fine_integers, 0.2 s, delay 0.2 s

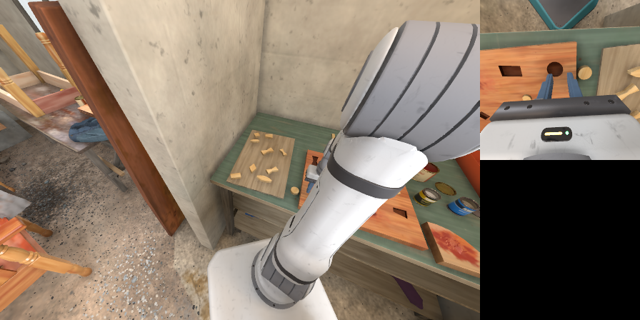R 284 -231 67, 0 1 -100, 55 84 1, 28. Base. Camera 2 133 627, 67 -14 -73, -21 -98 0
28432,-23081,6715,9018,30077,107,2773,0,0,0

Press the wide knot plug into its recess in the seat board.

29732,-21937,6197,2783,31295,83,3693,-5,-2,1
